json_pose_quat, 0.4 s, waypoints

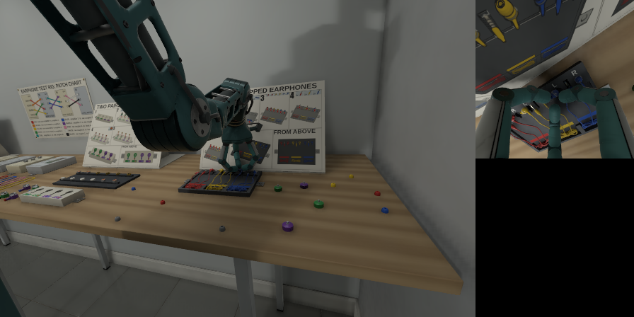R 330 439 22, 0 0 -100, -12 -99 0, 16, tips 0 -16 136, 14 8 137, -14 8 136. Base. Camera 195 -172 255, 20 93 -30, 97 -24 -10
{"arm": {"position": [0.330, 0.439, 0.022], "rotation": [0.002, -0.998, 0.061, 0.001], "gripper": 0.016, "thumb": [0.000, -0.016, 0.136], "index": [0.014, 0.008, 0.137], "middle": [-0.014, 0.008, 0.136]}, "base": [0.000, 0.000, 0.000]}

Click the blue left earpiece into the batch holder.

{"arm": {"position": [0.323, 0.437, 0.038], "rotation": [0.002, -0.999, 0.048, 0.001], "gripper": 0.008, "thumb": [0.000, -0.013, 0.136], "index": [0.010, 0.006, 0.136], "middle": [-0.010, 0.006, 0.135]}}
